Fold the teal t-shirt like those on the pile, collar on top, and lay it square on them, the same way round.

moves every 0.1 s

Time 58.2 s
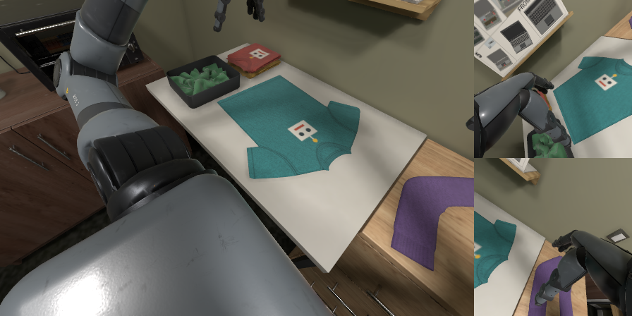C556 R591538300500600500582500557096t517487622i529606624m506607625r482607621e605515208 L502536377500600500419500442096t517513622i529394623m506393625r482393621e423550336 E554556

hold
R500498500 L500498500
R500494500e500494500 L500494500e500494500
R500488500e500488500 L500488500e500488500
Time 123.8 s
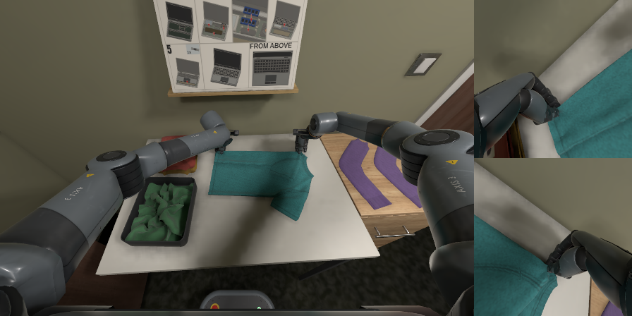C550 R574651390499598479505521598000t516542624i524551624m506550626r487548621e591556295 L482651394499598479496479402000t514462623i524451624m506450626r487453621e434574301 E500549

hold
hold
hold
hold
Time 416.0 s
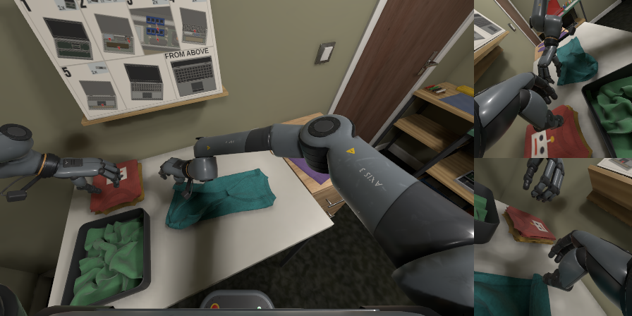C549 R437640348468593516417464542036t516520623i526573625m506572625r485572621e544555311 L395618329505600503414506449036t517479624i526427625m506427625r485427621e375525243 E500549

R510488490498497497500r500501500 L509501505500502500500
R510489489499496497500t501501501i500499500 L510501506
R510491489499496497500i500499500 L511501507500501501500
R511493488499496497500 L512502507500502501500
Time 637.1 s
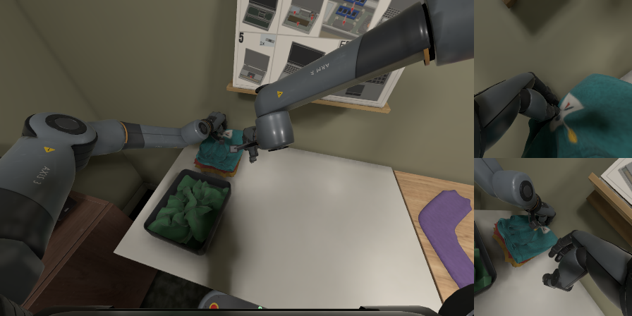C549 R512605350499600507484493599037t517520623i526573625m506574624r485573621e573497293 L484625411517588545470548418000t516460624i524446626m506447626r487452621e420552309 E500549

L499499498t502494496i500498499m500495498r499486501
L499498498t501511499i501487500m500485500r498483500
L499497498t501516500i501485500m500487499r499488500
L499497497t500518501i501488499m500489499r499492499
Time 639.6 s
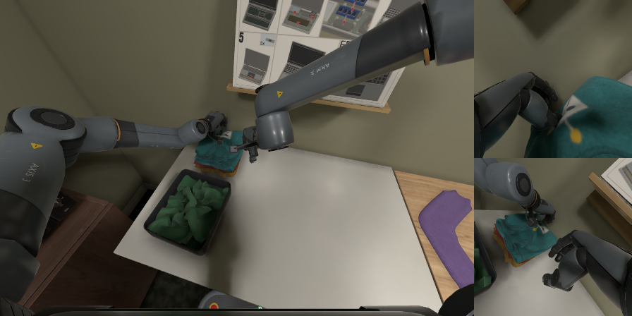C549 R512605350499600507484493599037t517520623i526573625m506574624r485573621e573497293 L483623408517588545470548418026t517474623i525432624m506432624r486432621e417549308 E500549

L500498500
L500496500
L500494500
L500494500
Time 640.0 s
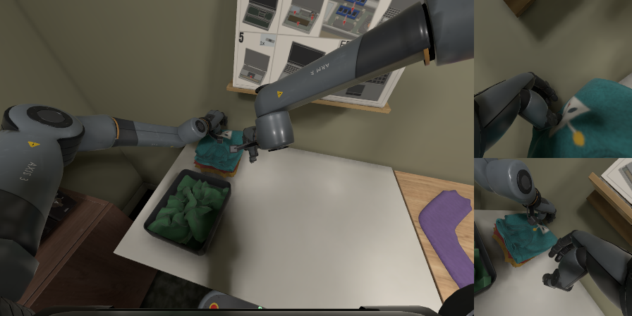C549 R512605350499600507484493599037t517520623i526573625m506574624r485573621e573497293 L483621408517588545470548418026t517474623i525432624m506432624r486432621e417548308 E500549

L500493500
L500493499
L500492499
L500491500
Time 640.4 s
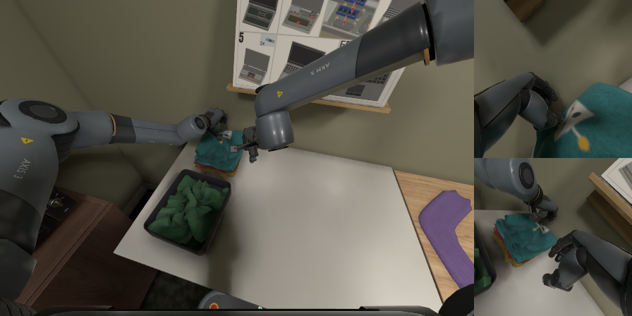C549 R512605350499600507484493599037t517520623i526573625m506574624r485573621e573497293 L483618408517588545470548418026t517474623i525432624m506432624r486432621e416545308 E500549

L500491500
L500491499
L499490499499501501500
L498490499498502501500
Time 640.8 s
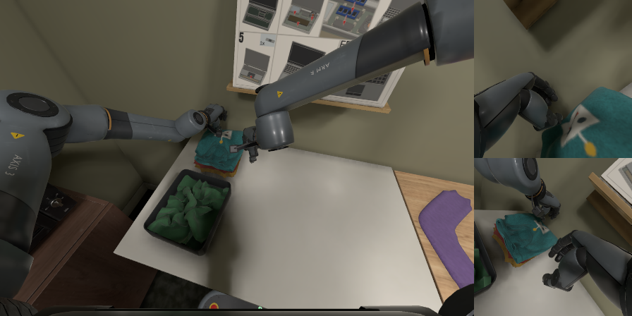C549 R512605350499600507484493599037t517520623i526573625m506574624r485573621e573497293 L483614408516588544469547418026t517474623i525432624m506432624r486432621e416542308 E500549

L496490496497503501500
L494489494496503502500
L492489491495503502500
L491489489495504502500
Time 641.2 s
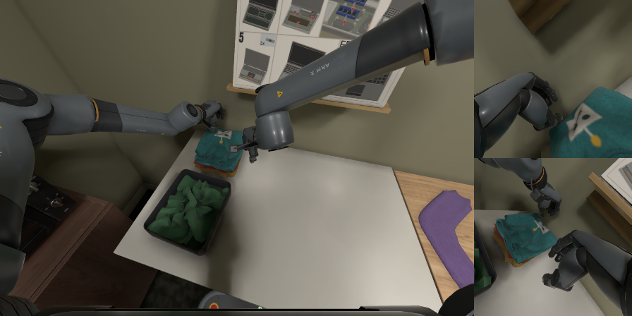C549 R512605350499600507484493599037t517520623i526573625m506574624r485573621e573497293 L480609404516591538464541416026t517474623i525432624m506432624r486432621e413536306 E500549

L489489488495504502500
L488490487495504502500
L487492487495504502500
L488493488495504502500
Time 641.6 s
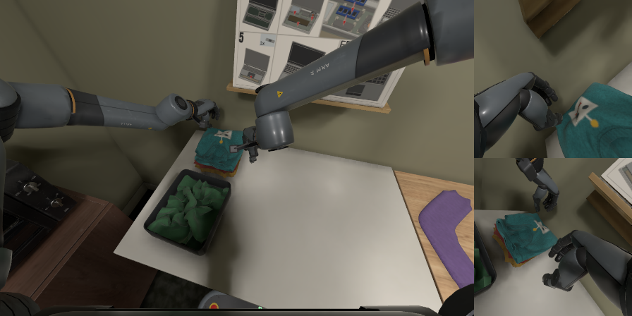C549 R512605350499600507484493599037t517520623i526573625m506574624r485573621e573497293 L475606399515594531457534416026t517474623i525432624m506432624r486432621e409529302 E500549

L488494488495504503500
L488493487495505503500
L488494487494505504500
L487495487494504504500
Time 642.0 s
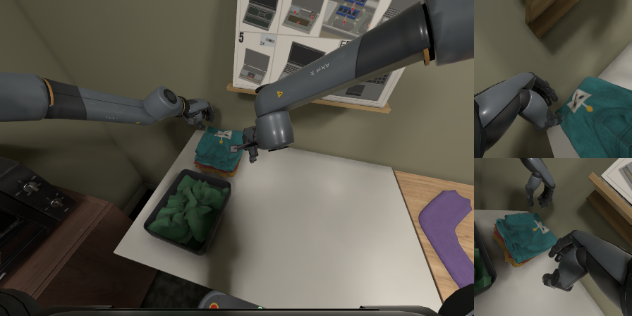C549 R512605350499600507484493599037t517520623i526573625m506574624r485573621e573497293 L470603394513596523451527417026t517474623i525432624m506432624r485432621e406523299 E500549

L488495486494504503500
L487496486495504503500
L487495487495504503500
L487496486495504503500
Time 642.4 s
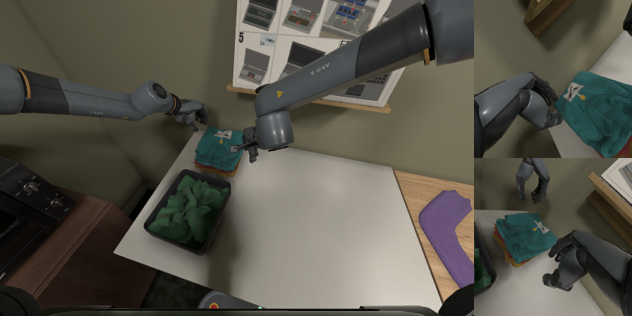C549 R512605350499600507484493599037t517520623i526573625m506574624r485573621e573497293 L464601387509599514444517419026t517474623i525432624m506432624r485432621e404518295 E500549

L487497487495504503500
L488498488496504503500e494496493
L488498488496504503500e493497493
L489498488496503503500e494496493
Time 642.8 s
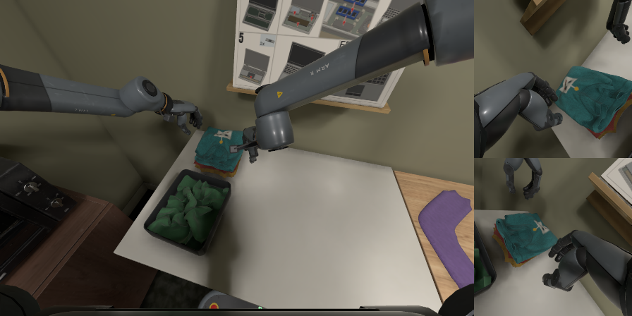C549 R512606350499600507484493599037t517520623i526573625m506574624r485573621e573497293 L458601381505600508439509421026t517474623i525432624m506432624r485432621e401516292 E500549

L489498489496502502500
L491499490496503502500
L492499491
L493500493498502501500e495502496
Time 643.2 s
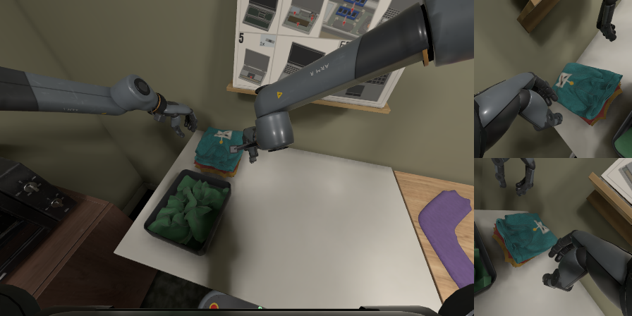C549 R512606350499600507484493599037t517520623i526573625m506574624r485573621e573497293 L454600377503600504436505423026t517474623i525432624m506432624r486432621e398515289 E500549

L496500496e496503497
hold
hold
hold
L501500500500502500500t500507500i501494500m500493500r499493500
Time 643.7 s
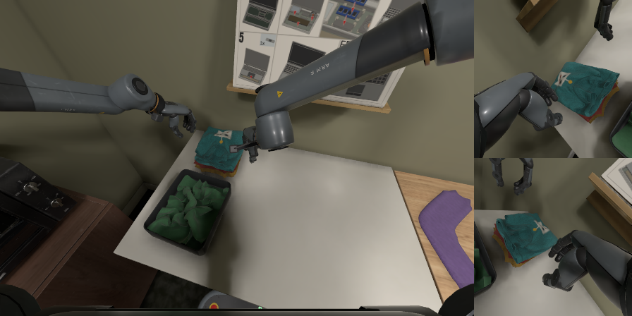C549 R512605350499600507484493599037t517520623i526573625m506574624r485573621e573497293 L454600376502600503436504424026t517474623i525432624m506432624r485432621e397515288 E500549

L502500500500503500500t500508500i501493500m500492500r499492500
L503501501501504499500
L504502501501506499500i500497500
L504503500500507499500
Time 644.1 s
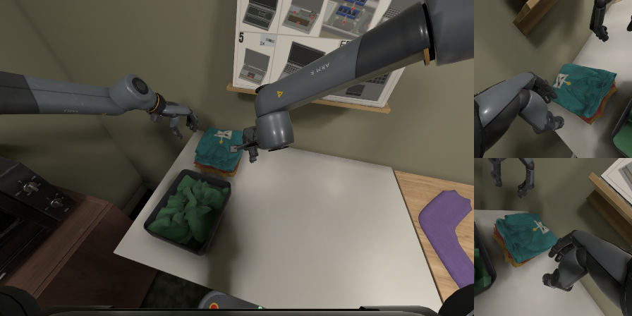C549 R512605350499600507484493599037t517520623i526573625m506574624r485573621e573497293 L454600377503600503432505427041t517482623i526425624m506424624r485424621e397518289 E500549

L505503500501507499500
L505504501501508499500
L505505501501508498500
L505506500501508498500
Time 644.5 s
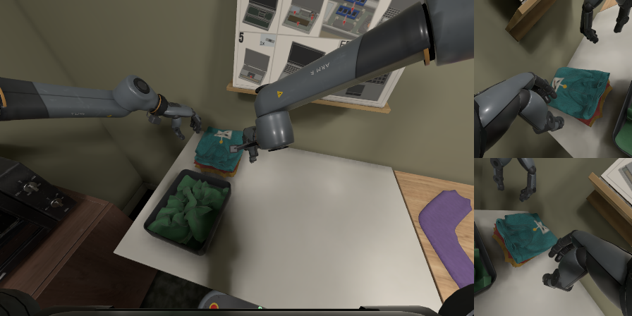C549 R512605350499600507484493599037t517520623i526573625m506574624r485573621e573497293 L457602377505600504423507437042t517482623i526424624m506424624r485424621e396523291 E500549

L504507500501509498500
L504508501501509499500
L504509501501509499500
L505510500501509499500
